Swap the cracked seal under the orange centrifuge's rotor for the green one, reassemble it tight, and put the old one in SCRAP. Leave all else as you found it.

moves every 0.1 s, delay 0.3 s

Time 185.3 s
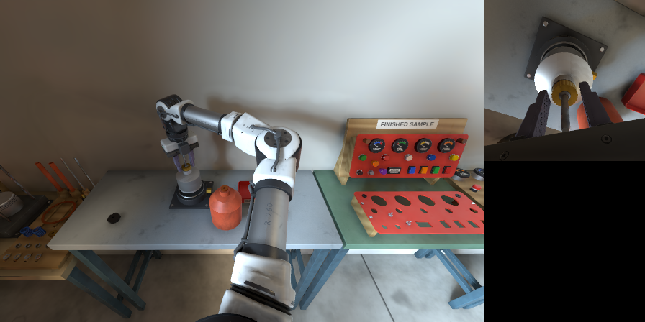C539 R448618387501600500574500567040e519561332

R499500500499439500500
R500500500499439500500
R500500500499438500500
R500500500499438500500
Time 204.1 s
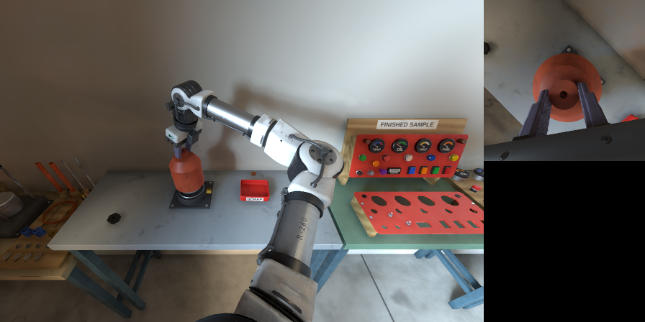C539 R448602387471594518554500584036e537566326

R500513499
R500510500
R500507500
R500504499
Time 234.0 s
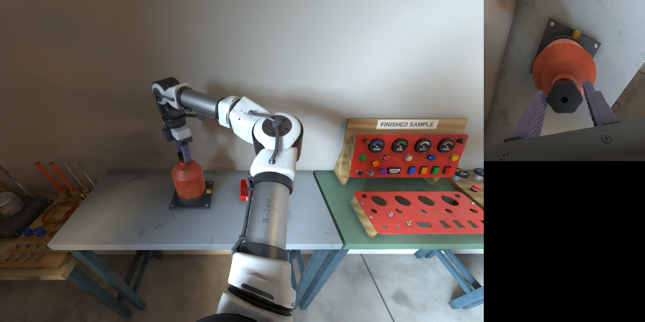C539 R448605387500600500570500428049e517552329

R500500500499436500500
R500500500500437501500
R500500500500437501500
R500500500500437500500
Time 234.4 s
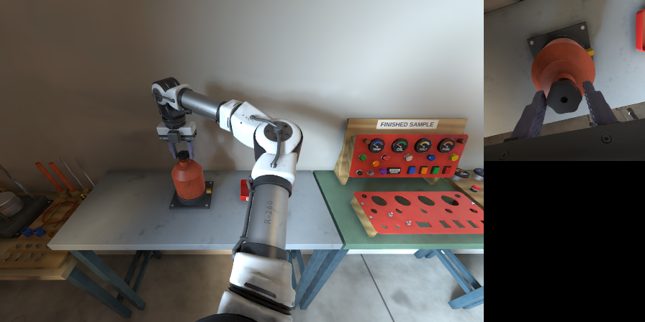C539 R448605387500600500600500507049e518556331

R499500500499437500500
R500500500499437500500
R500500500499437500500
R500500500500436500500
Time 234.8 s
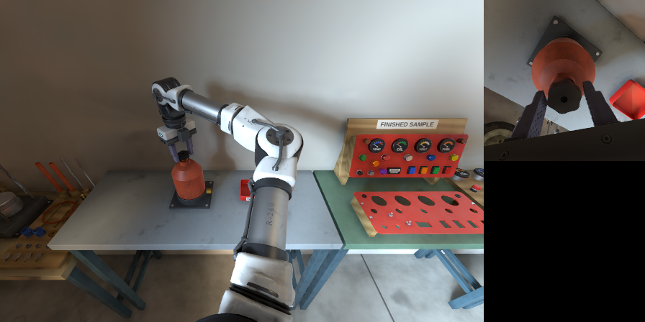C539 R448605387500600500559500581049e518559331

R500500500500436500500
R500500500499437500500
R500500500499437500500
R499500500499437500500
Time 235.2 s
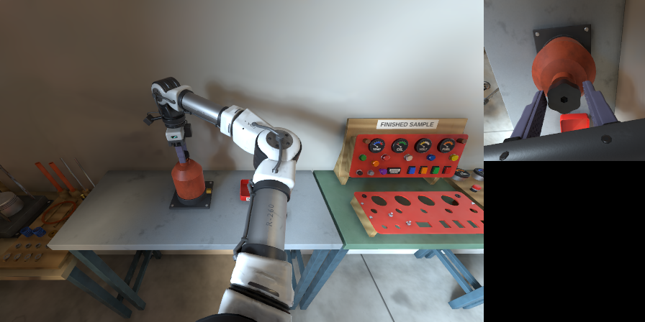C539 R448605387500600500475500597049e518562332

R500500500499437500500
R500500500499437500500
R500500500499437501500
R499500500500440501479
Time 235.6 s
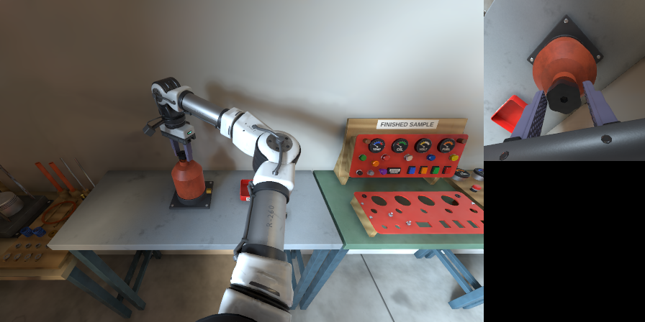C539 R448605387500600500410500544049e518564333

R500500500500461500500
R500500500500483500500
hold
R500500500500500500500
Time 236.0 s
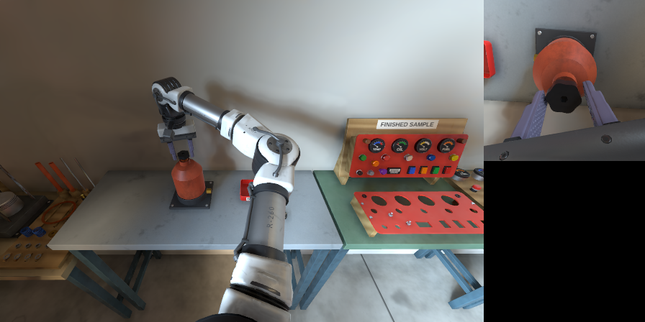C539 R448605387500600500407500463049e518566333

hold
R500500500500504500500
R500500500500524500500
R500500500500547500500
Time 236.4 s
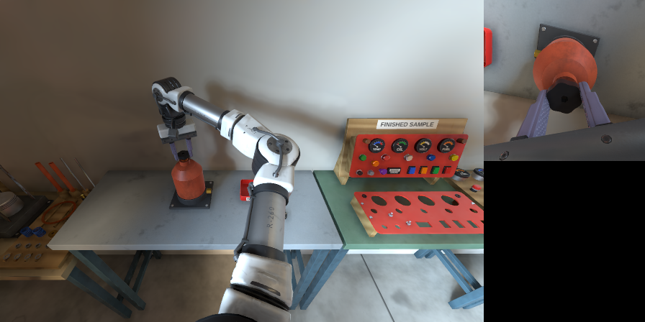C539 R448605387500600500410500457039e518566333

R500500500501560500500
R500500500501563499500e500499500
R500500500501563499500
R500500500500564499500
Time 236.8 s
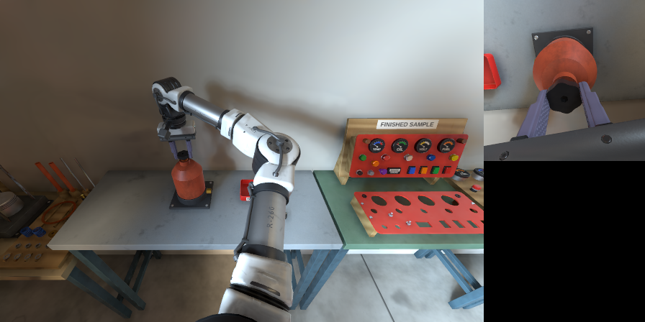C539 R448605387500600500400500497039e518565333

R500500500500564499500
R500500500501563499500
R499501500501563499500
R499501500500563500500
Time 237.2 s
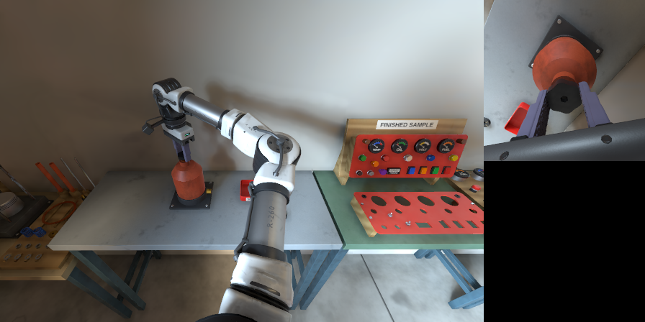C539 R448606387500600500434500575039e518565333

R499501500501564500500
R500501500501564500500
R500501500501563500500
R500501501501563499500
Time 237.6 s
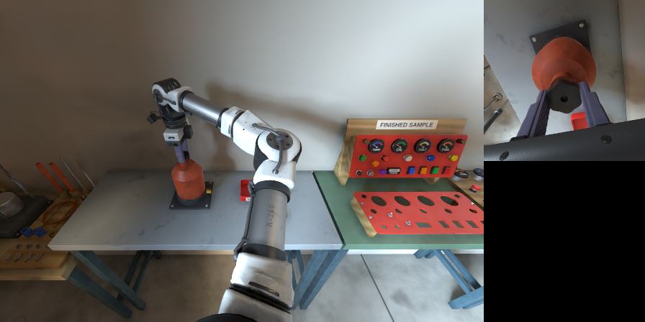C538 R448606387500600500515500599039e518563332

R500501501501563499500
R500501501501564499500
R500501501501564499500
R500501501501563499500
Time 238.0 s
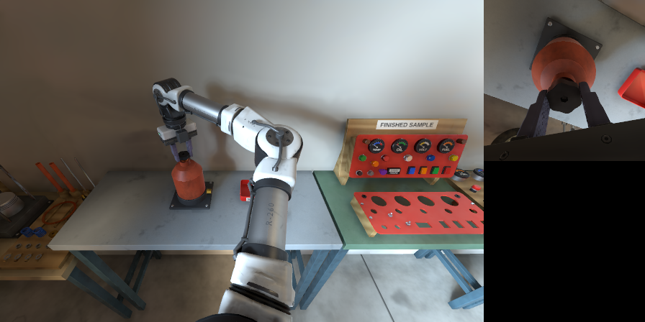C538 R448606387500600499585501552039e518560332

R500501501501563499500
R500501501501563498500
R501501501500564498500
R501501501500564499500
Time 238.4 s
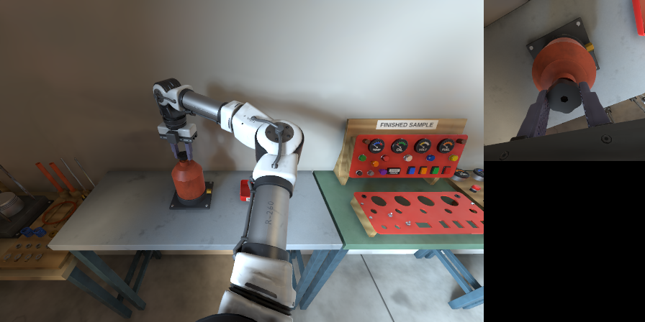C538 R448606387499600500595501469039e518557331

R501501501500564499500
R501501501500559499510
R501500500500539499500
R501500500500517499500
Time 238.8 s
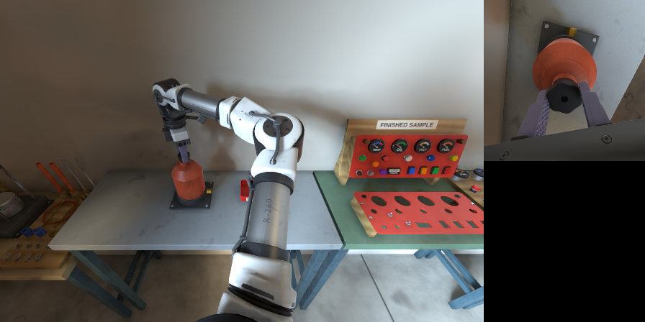C538 R448606387499600500537501407039e518553329

hold
R500500500
hold
R500500500500495500500
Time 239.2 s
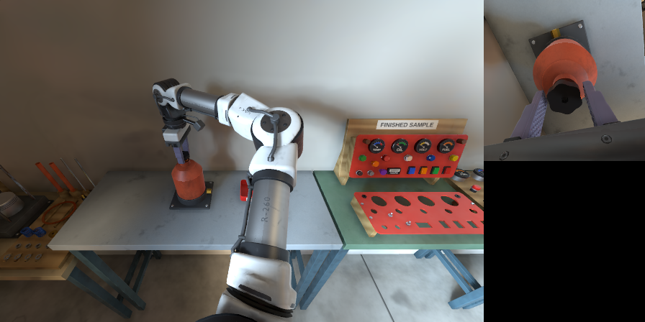C539 R448606387500600500491500400049e517549328

R500500500500475500500
R500500500499453500500
R500500500499440500500
R500501500499437500500
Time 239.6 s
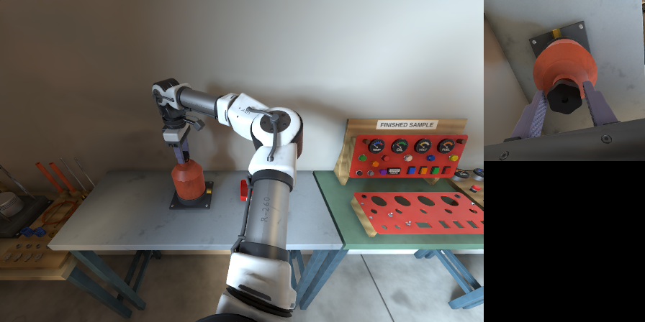C539 R448606387500600500496500400049e517550328

R500500500500437500500
R500500500500437500500
R499500500500437501500
R500501500499437500500
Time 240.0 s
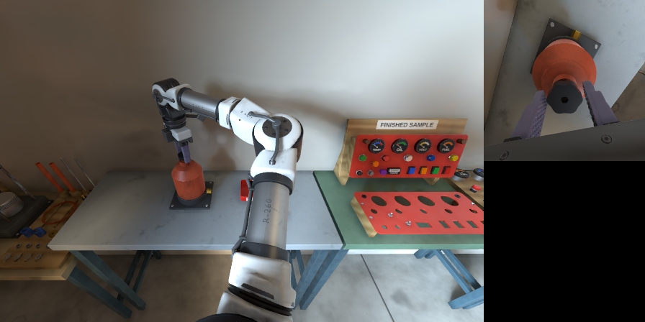C539 R448606387500600500570500428049e517553330

R500500500499437500500
R500500500499437500500
R500500500500436500500
R500500500500436500500
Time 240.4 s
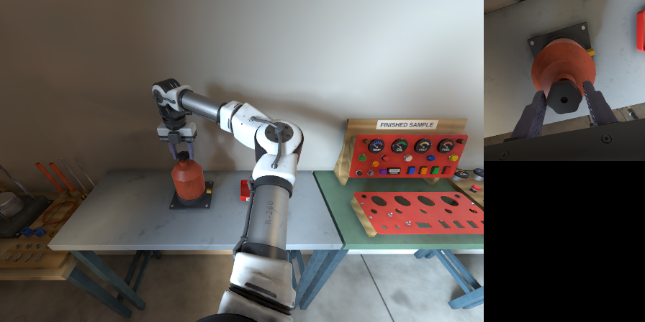C539 R448606387500600500600500507049e518557331

R500500500499437500500
R500500500499437500500
R500500500499437500500
R499500500499437501500
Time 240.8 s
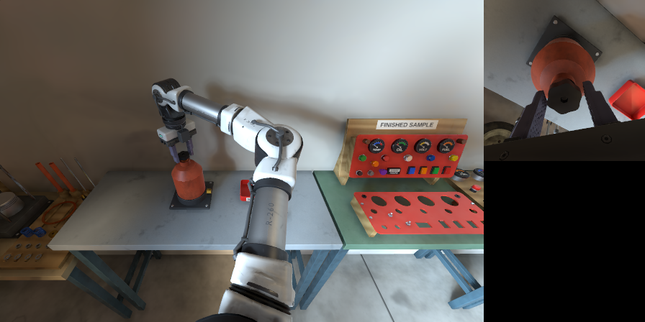C539 R448606387500600500558500581049e518560331

R499500500499437501500
R500500500500437500500
R500500500500436500500
R500500500500436500500
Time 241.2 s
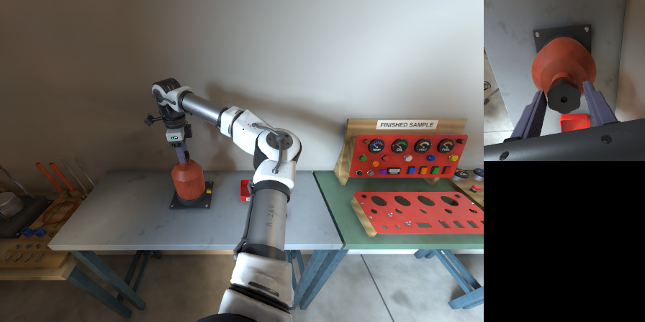C539 R448606387500600500476500597049e518562332

R500500500499437500500
R500500500499437500500
R500500500499437500500
R500500500500441500479
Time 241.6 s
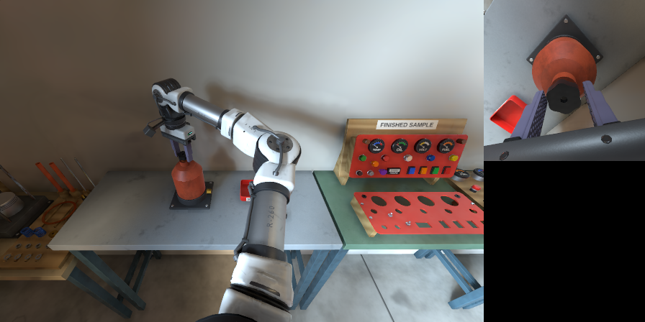C539 R448606387500600500410500543049e518564333

R500500500500461500500
R500500500500483500500
hold
hold
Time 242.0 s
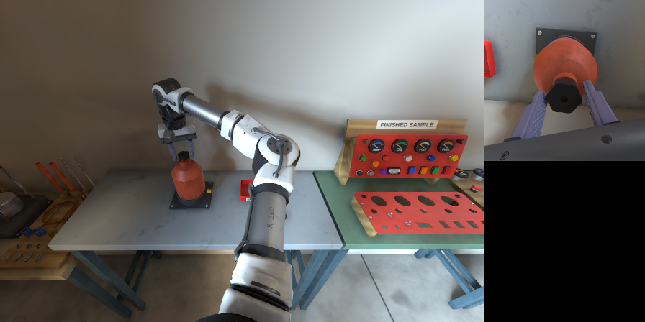C539 R448606387500600500407500463049e518566333

hold
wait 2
R500500500500525500500e500502500
R500500500500549500500
R499500500500562500500
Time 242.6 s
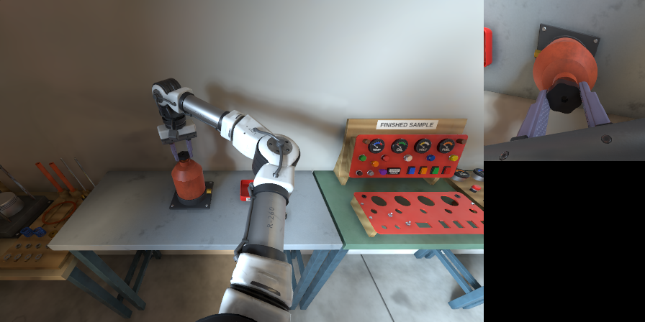C539 R448606387500600500410500457039e518566333

R499500500501563500500
R500500500501563500500
R500500500501563499500
R500500500501563499500
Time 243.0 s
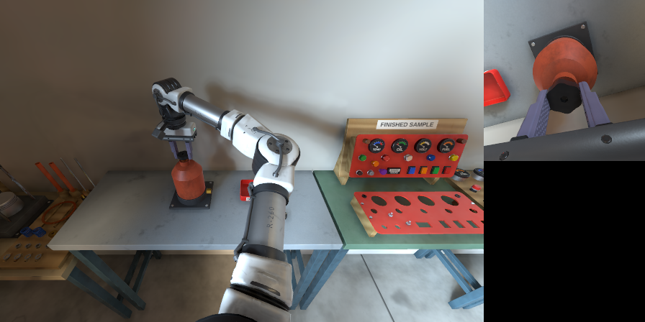C539 R448606387500600500402500519039e518566333

R499501500501564500500
R499501500501564500500
R499501500501563500500
R499501500501563500500
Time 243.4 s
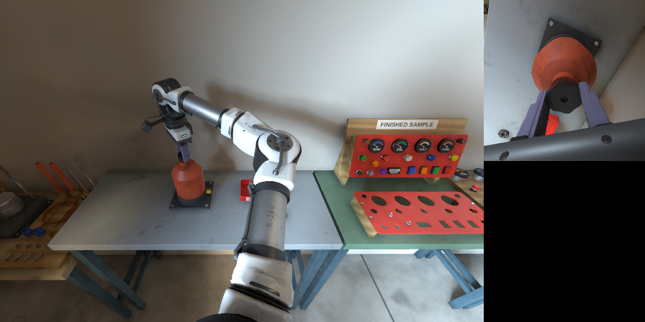C539 R448606387500600500451500587039e518564332

R500501500501563499500
R500501500501563499500
R500501500501563499500e500496499
R500501500501564499500
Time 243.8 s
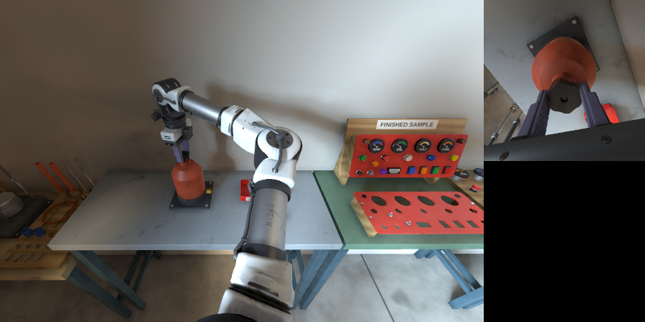C539 R448606387500600499536501593039e518561332

R500501500501564499500
R500501500501563499500
R500501500501563498500
R500501500501564498500
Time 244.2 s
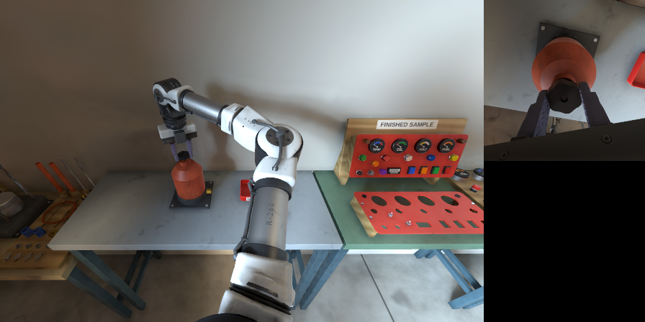C539 R448606387499600499595501532039e518559331

R500501500500564498500
R500501500500563499500
R500501500500563499500
R501501500500563499500
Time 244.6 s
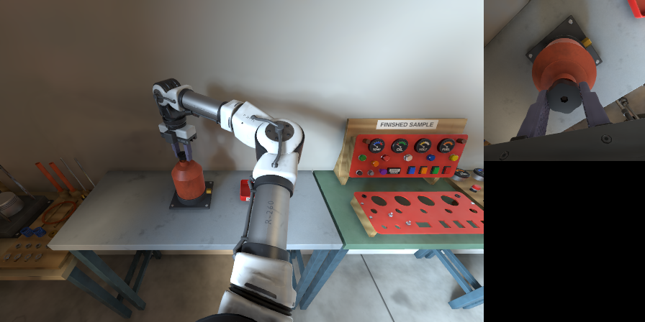C539 R448606387499600500586501448039e518556330

R501501500500560499510
R501500500500540499500
hold
hold
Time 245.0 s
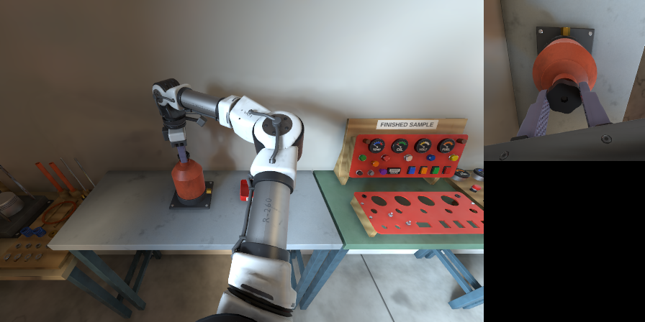C539 R448606387499600500516501401039e517552329

hold
hold
hold
hold
R500500500500496500500
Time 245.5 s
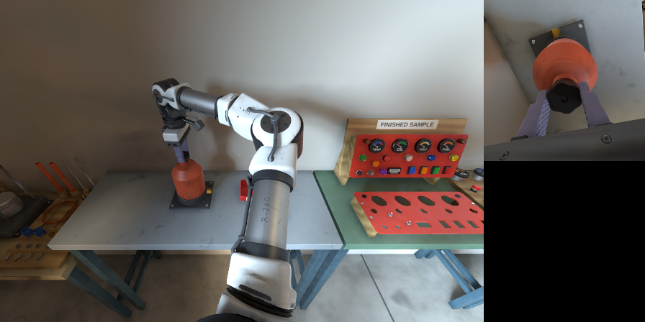C539 R448606387500600500492500400039e517550328

R499500500500476500500
R499500500499453500500
R500500500499440500500
R500501500499437500500
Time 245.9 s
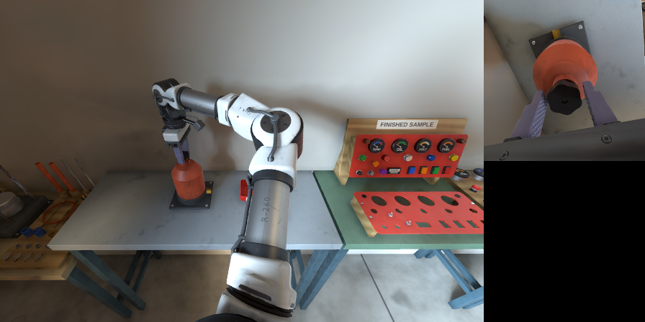C539 R448606387500600500493500400049e517550328

R500500500500437500500
R500500500500437500500
R500500500499437501500
R500501500499436500500
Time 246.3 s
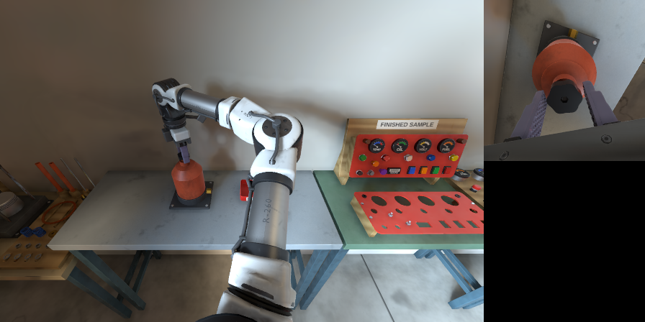C539 R448606387500600500561500421049e517553330

R500500501500436500500
R499500500500437500500
R500500500499437500500
R500500500499437500500
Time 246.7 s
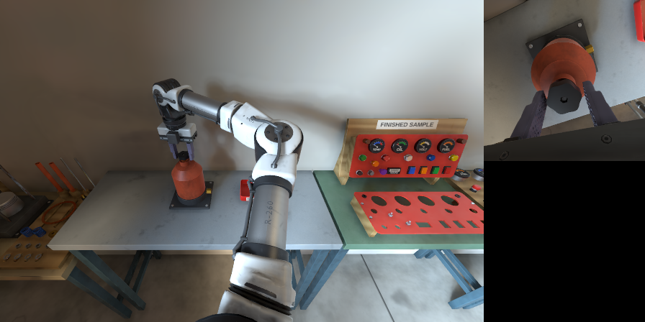C539 R448606387500600500600500496049e518557331

R500500500499437501500
R500500499499437500500
R500500500500437500500
R499500500500436500500
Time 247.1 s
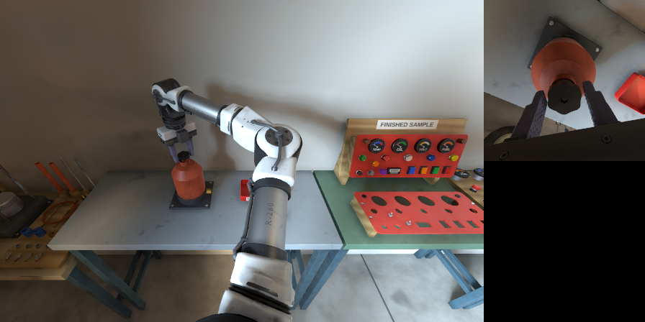C539 R448606387500600500567500574049e518560332

R500500500499436500500
R500500500499437500500
R500500500499437501500
R500500500499437501500
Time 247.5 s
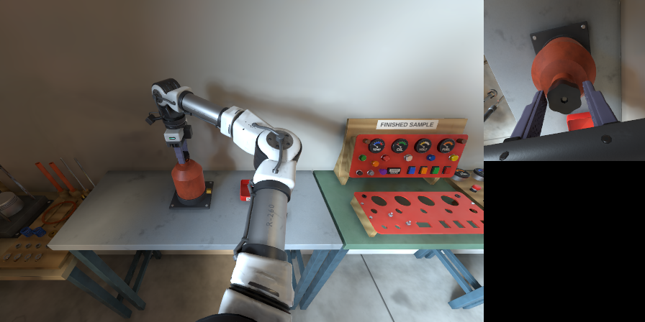C539 R448606387500600500486500599049e518562332

R500500500499437500500
R500500500500437500500
R499500500500437500500
R500500500500441500479
